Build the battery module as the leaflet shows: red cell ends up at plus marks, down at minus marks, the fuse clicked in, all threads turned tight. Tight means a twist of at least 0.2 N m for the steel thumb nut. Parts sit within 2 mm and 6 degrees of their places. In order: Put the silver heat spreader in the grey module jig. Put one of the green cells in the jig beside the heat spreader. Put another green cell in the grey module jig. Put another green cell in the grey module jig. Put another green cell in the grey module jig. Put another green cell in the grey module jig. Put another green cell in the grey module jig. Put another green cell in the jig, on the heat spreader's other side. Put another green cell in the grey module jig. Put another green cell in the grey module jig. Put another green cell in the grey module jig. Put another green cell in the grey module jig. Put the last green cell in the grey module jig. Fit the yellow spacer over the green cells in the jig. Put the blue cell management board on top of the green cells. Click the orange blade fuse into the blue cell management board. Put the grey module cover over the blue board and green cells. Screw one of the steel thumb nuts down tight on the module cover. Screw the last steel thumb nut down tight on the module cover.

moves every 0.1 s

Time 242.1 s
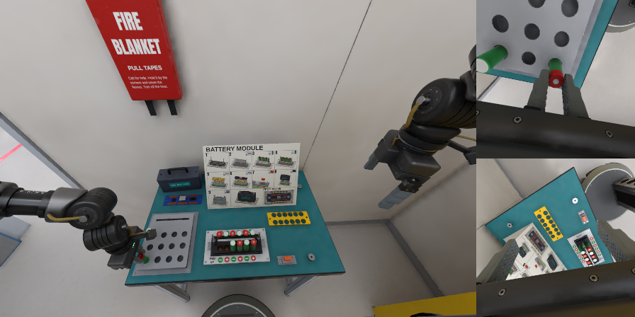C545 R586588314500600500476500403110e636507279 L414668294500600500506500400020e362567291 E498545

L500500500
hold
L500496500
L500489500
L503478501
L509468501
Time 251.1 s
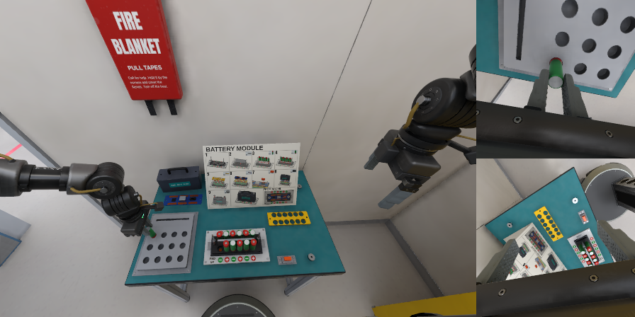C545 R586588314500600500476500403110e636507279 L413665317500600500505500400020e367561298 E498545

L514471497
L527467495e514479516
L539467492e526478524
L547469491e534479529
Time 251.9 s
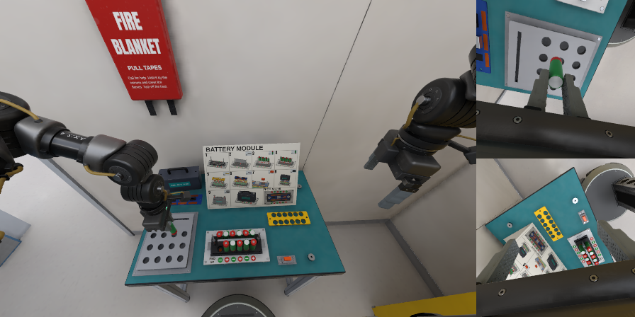C545 R586588314500600500476500403110e636507279 L444640311500600501505501400020e389544315 E498545

L549469490
L550469490
L549470491
L549470490e552471507
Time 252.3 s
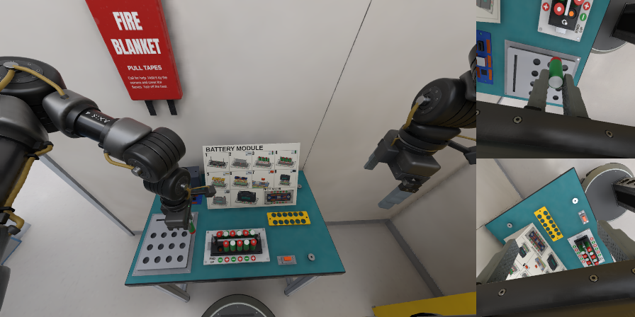C545 R586588314500600500476500403110e636507279 L464628307500600501505501400020e409534321 E498545

L549470490e550470503
L545483490e548482502
L538505492
L526528495
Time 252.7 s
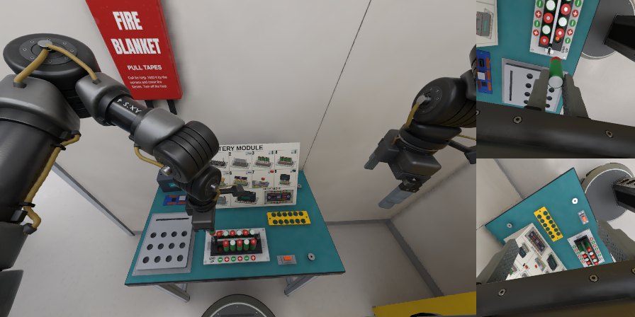C545 R586587314500600500476500403110e636507279 L481624304500600500505500400020e429527324 E498545

L512542499
L503550501
L498552500
L498551500e504543505
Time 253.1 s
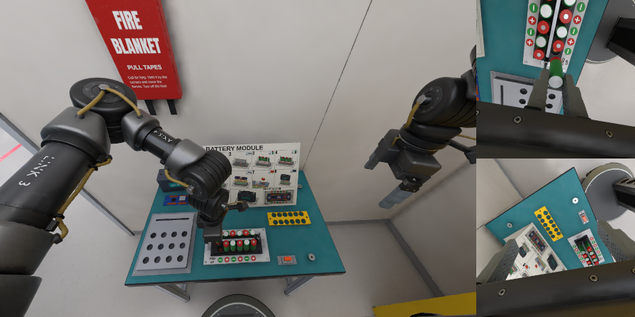C545 R586587314500600500476500403110e636507278 L483644303500600500505500400020e435544327 E498545

L499549500
L500543500
L500532499
L499518500
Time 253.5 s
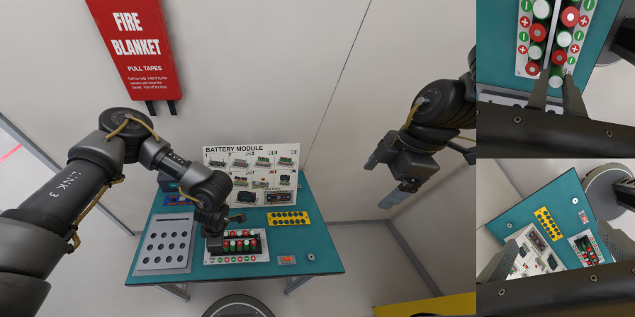C545 R586588314500600500476500403110e636507279 L483660303500600500505500400020e436559327 E498545

L499507500
hold
hold
hold
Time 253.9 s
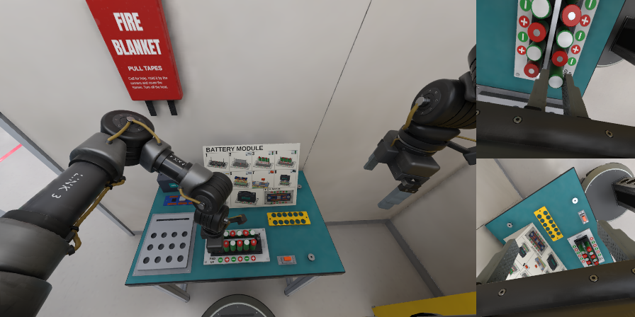C545 R586588314500600500476500403110e636507279 L483661304500600500505500400020e436561327 E498545

L500500500
L500502500
L500504499
L500505499
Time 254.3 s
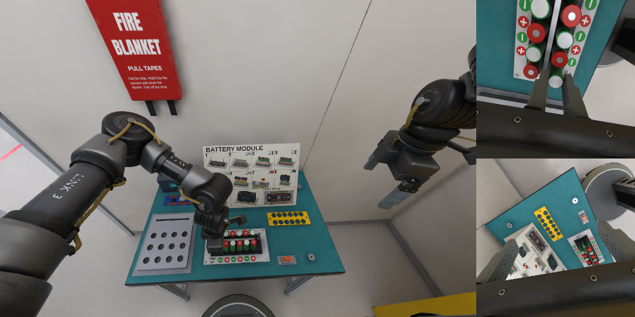C545 R586588314500600500476500403110e636507279 L483662303500600500505500400020e436562327 E498545

L500505500
L500505500
L500506500
L500505499
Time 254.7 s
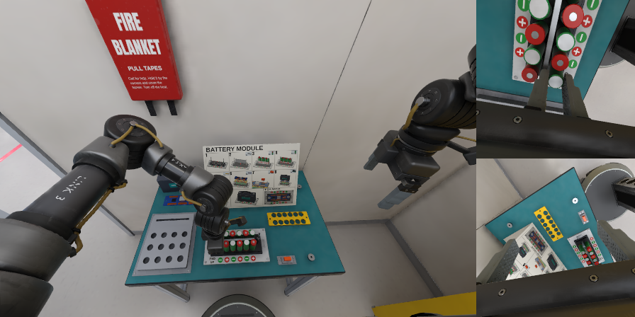C545 R586588314500600500476500403110e636507279 L483664303500600500505500400020e436564327 E498545

L500505499
hold
hold
hold
R495506504500499500463 L500501500500500500510
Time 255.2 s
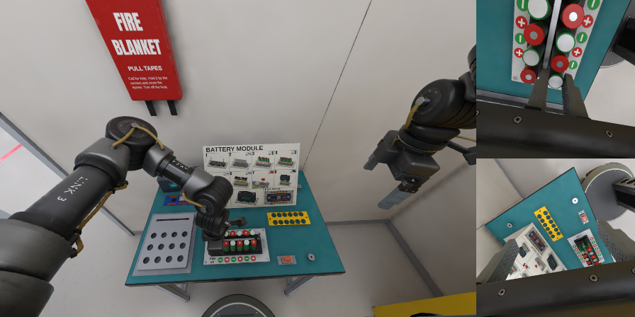C545 R586588314500600500476500403110e636507279 L483665303500600501505501400020e436565327 E498545

R489513508500497500500 L500500500500500500505
R480525516500494500500 L500493500
R472533522500492500500 L499482501
R466540526500491500500 L499466501
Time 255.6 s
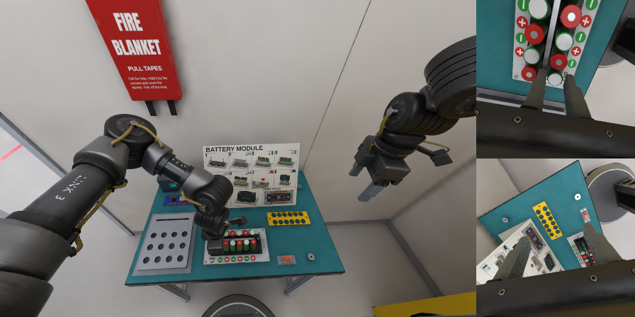C545 R579597319500600500483500402073e630509290 L483662303500600501505501400025e436562327 E498545

R465542527500490500500 L499454500e498459501
R465542527501490500500e463519545 L497446499e494449499
R466542526501490500500e462521542 L491444498499500500500e487448496
R467544524501489500500e464524540 L475453499
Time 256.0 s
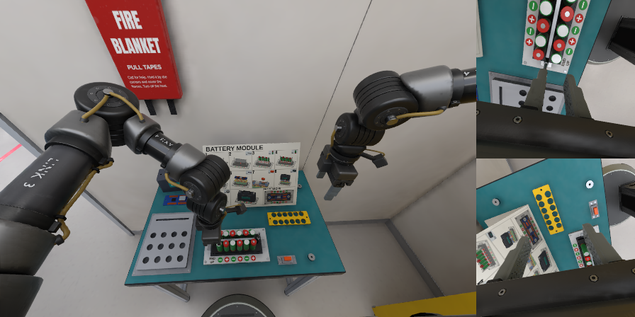C545 R565613330500600499496499400073e615516308 L481642303500600501505501400025e434544327 E498545

R471548521501490500500e468531534 L457468499
R478550517e474534528 L445482500
R486552511501497500500e486543522 L440491499
R495553504e496549516 L439496498
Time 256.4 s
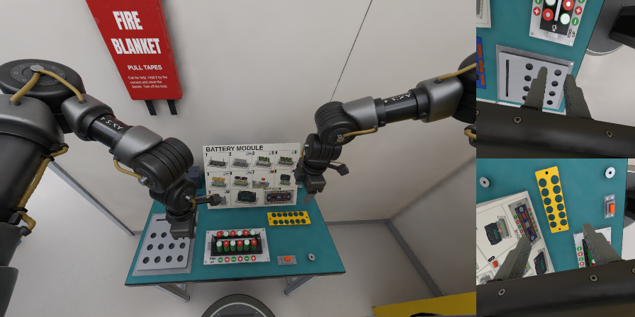C545 R557633336501600500505499400073e605529320 L463633303501600500505500400025e413535322 E498545

R500554500 L440496498
R502554500e499549508 L440495499
R500554500e501551505 L440496499
R499553500 L440497498
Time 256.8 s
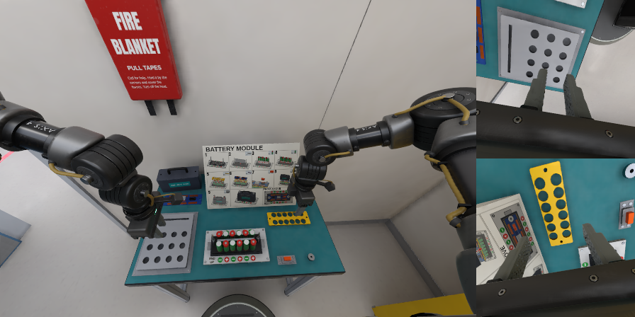C545 R556654337501600500506500400073e603549324 L438631303500600500505500400025e384535310 E498545

R500551499 L444498498
R501540500 L460503499
R501528499 L478508500
R501514501 L493507500
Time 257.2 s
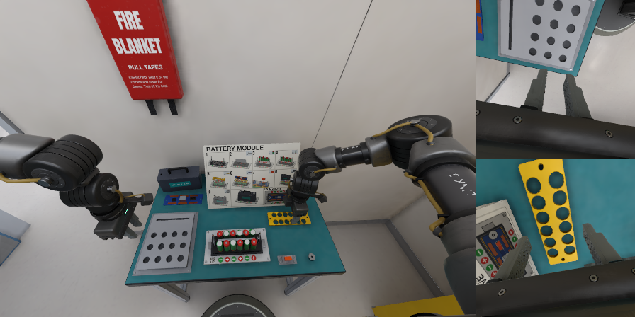C545 R556671337501600500506500400073e602562325 L422632302501600500505500400025e367538296 E498545

L499504500
hold
R500499499
hold
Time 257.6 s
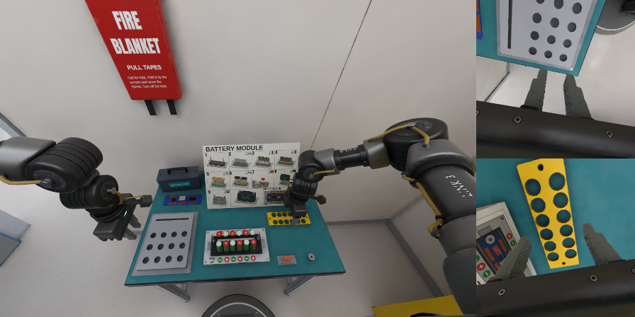C545 R556672337500600500506500400073e601563324 L421633302500600500505500400025e366539296 E498545

R500502500
R501508501500501500500
R501515501
R500519500500501501500e500520497
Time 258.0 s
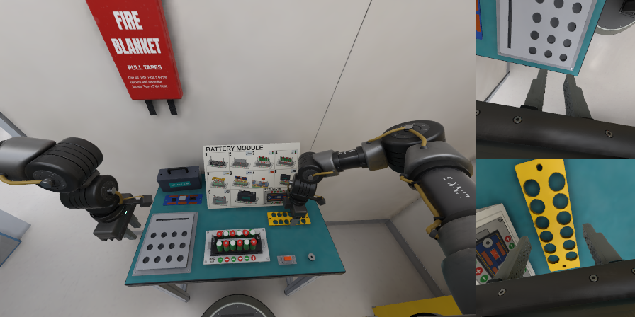C545 R556675337501600500505500400073e601566324 L421633302500600500505500400025e366539296 E498545

R499519501e503522495
R500517500
R500511500500500500500
hold
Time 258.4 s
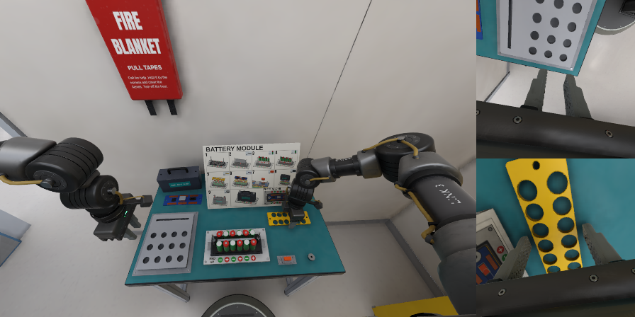C545 R556682337500600500504500400073e601573323 L421633302500600500505500400025e366539296 E498545

R500501500
hold
R500500500500500500477
hold
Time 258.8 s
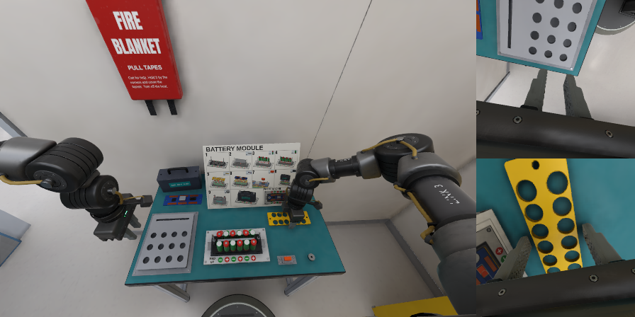C545 R556682337500600500504500400073e601573323 L421633302500600500505500400025e366539296 E498545

hold
hold
hold
hold
R501496500
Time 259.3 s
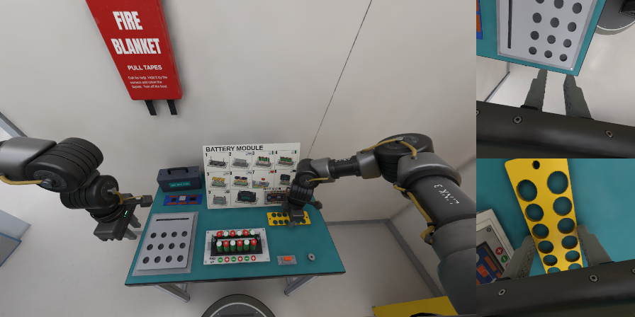C545 R556682337500600500504500400059e601573323 L421633302500600500505500400025e366539296 E498545

R501489500
R500476500
R499462499
R498451499
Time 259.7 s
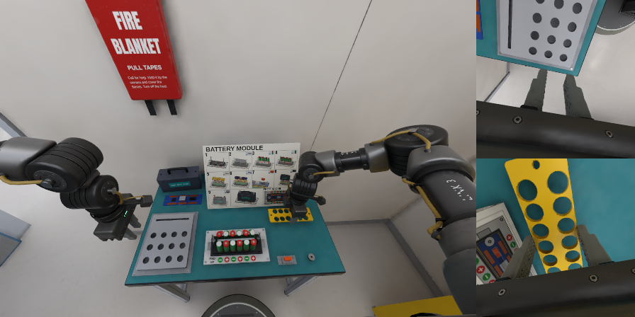C545 R556671337500600500504500400059e603567323 L421633302500600500505500400025e366539296 E498545

R496447497
R487451493
R473460487
R460473481
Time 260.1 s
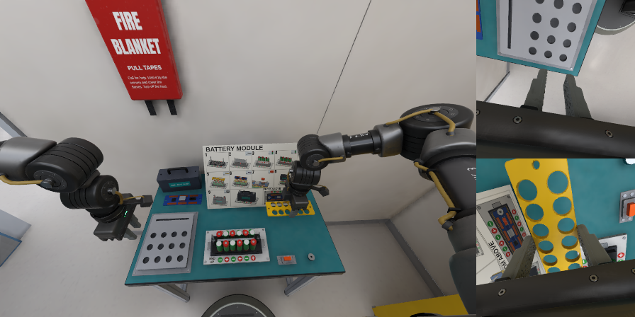C545 R549653334500600500504500400059e603555324 L421633302500600500505500400025e366539296 E498545

R452484477e458490515
R449491476
R449492476
R450493475
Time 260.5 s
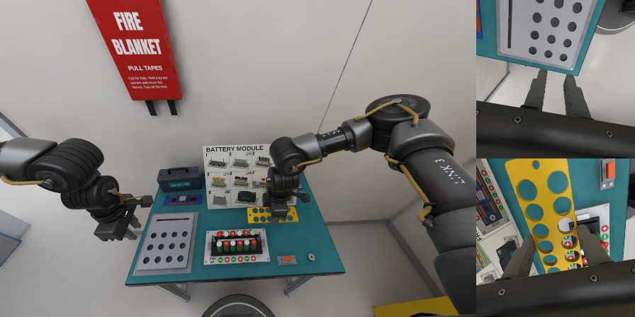C545 R529649324500600500504500400059e585553330 L421633302500600500505500400025e366539296 E498545

R451492475
R450493475
R449492475
R451494476e446496499
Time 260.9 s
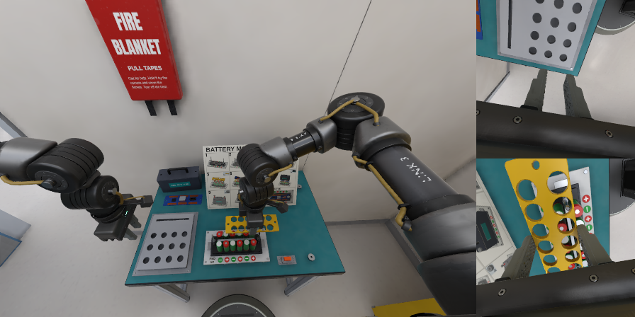C545 R509647314500600500504500400059e564553332 L421633302500600500505500400025e366539296 E498545

R454497478e447496495
R466503483e457493494
R483511491e476499496
R496511498e491503498
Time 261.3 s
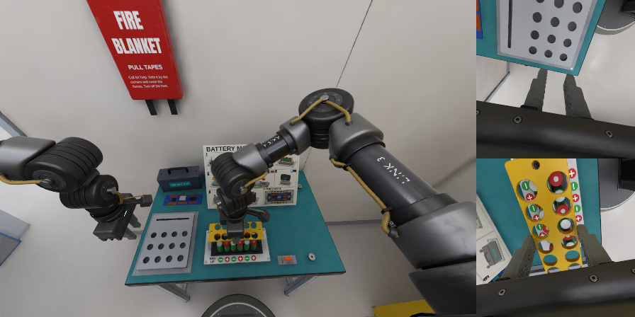C545 R498648309501600500504500400059e548550330 L421633302500600500505500400025e367539296 E498545

R502508500e500506500
Re501502500
hold
hold
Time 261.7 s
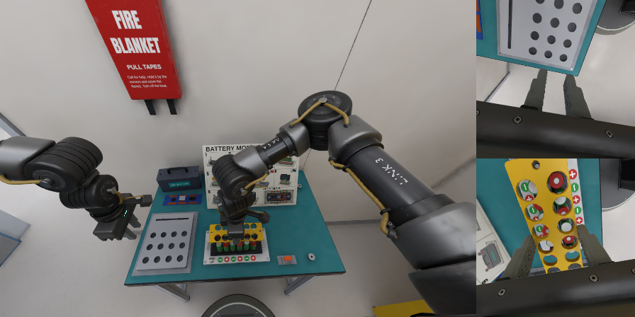C545 R498649308500600500504500400059e547551330 L421632302500600500505500400025e366539296 E498545

hold
hold
R501501500500499500500
R501503500
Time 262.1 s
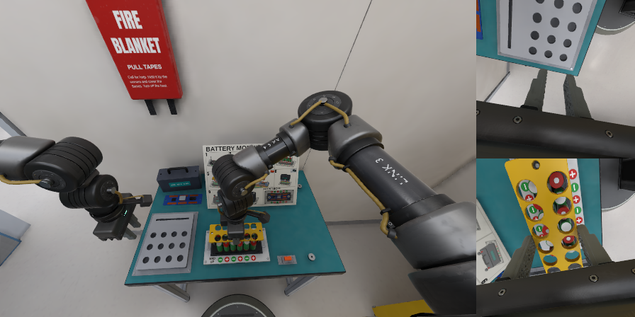C545 R498649308500600500505500400059e547551330 L421632302500600500505500400025e366539296 E498545

R501505500500499500500
R500506500
R500506500
R500506500
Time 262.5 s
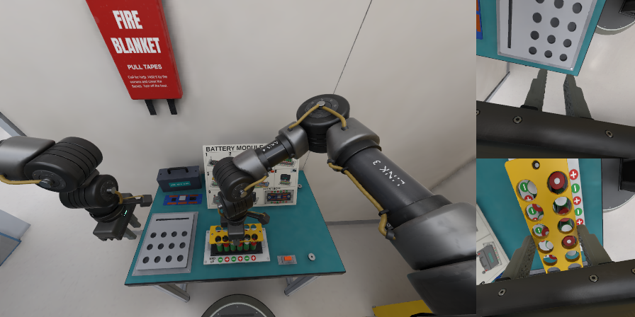C545 R498652309500600500506500400059e547553330 L421632302500600500505500400025e366539296 E498545

R501506500
R500506500
R500506500
R500506500
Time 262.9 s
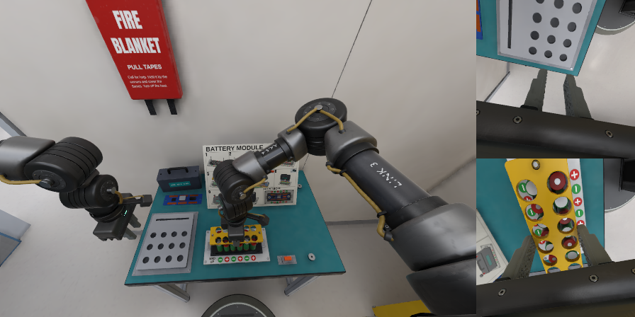C545 R498654309500600500506500400059e547555330 L421632302500600500505500400025e366539296 E498545

R500506500
R500505500
R501506499
R501506499
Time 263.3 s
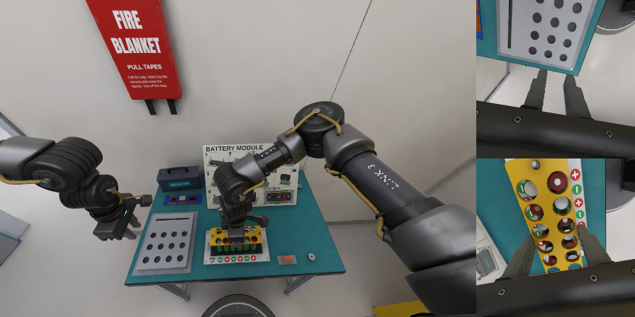C545 R498657308500600500506500400059e547557330 L421632302500600500505500400025e366539296 E498545

R500506500
R500506500
R500506500
R500505500
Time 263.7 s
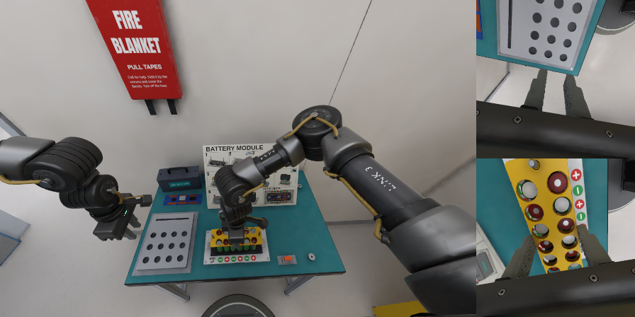C545 R498659309500600500506500400059e546559330 L421632302500600500505500400025e366539296 E498545

R500505500
R500506500
R500506499
R500506499
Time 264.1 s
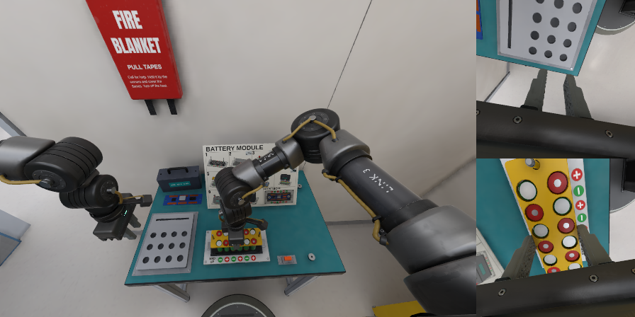C545 R498662308500600500506500400059e546561330 L421632302500600500505500400025e366539296 E498545

R501506500
R501505500
R500504500
R500502500
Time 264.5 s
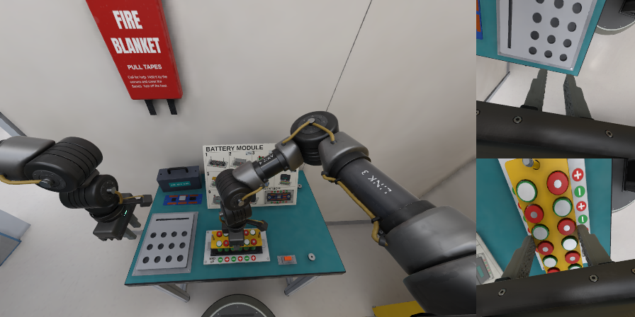C545 R498663309500600500506500400059e546563330 L421632302500600500505500400025e366539296 E498545

hold
hold
R500500500
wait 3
R500500500500500500511 L502504507500500500533
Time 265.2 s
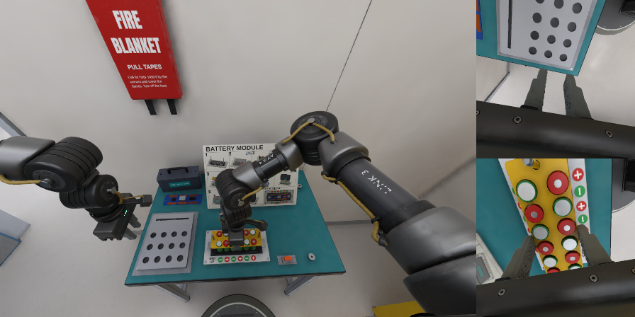C545 R498663309500600500506500400059e546563330 L421632302500600500505500400025e366539296 E498545

R500499500 L503510516
R500493500 L506519531
R502485501 L509526542
R509475505 L511531549
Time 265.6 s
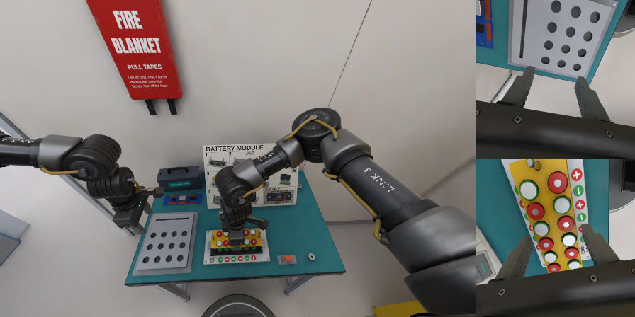C545 R499659309500600500506500400070e547561330 L424641315500600499505499400058e370544301 E498545

R518468511 L511533552e523518523
R531470519 L511532552
R542476525 L511532552
R549481528 L512533552
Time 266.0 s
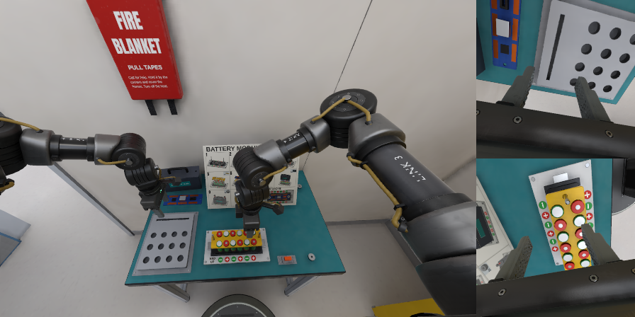C545 R512649317500600500506500400070e560551332 L428654336500600499505499400058e381552310 E498545

R549481529 L512533553
R549481529 L511532551
R548481529 L509531547
R548482528e548481488 L507526533
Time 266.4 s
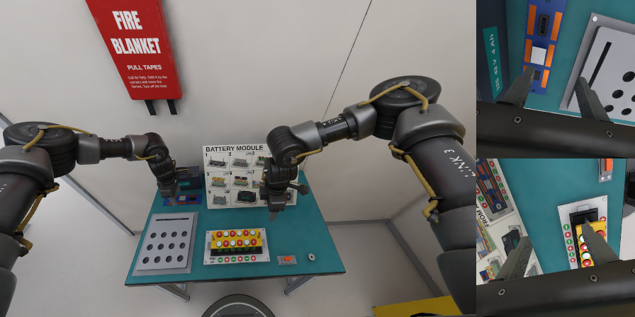C545 R531641328500600500506500400070e582544330 L432667355500600499505499400058e395562318 E498545

R548482528e545481486 L504521518e519513507
R548481528 L501512507
R547480528
R546482528 L500500500501500500500
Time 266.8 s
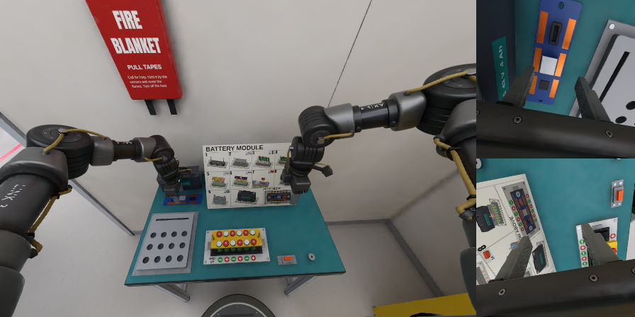C545 R550633340500600500506500400070e600537324 L432671358500600500505500400058e400565320 E498545

R543485526
R532494519
R519503511
R507506504
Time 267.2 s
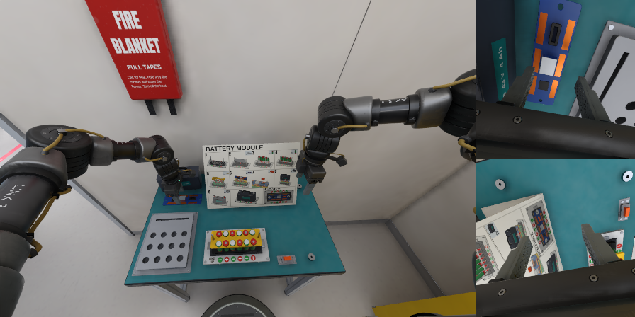C545 R561632347500600500506500400070e608535319 L432671358500600500505500400058e399565320 E498545

hold
hold
hold
R500500499500501500500
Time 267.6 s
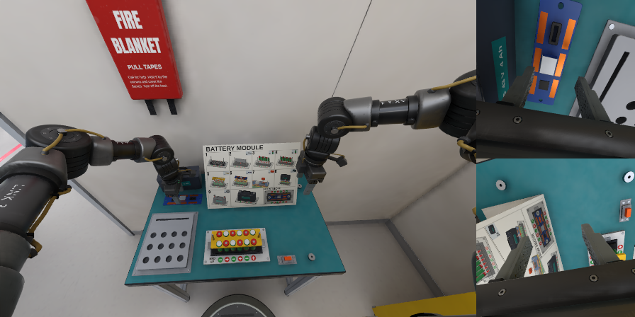C545 R561632347500600500506500400070e609536319 L432671358500600500505500400058e400565320 E498545

R500500500
hold
L500503500
L500509499
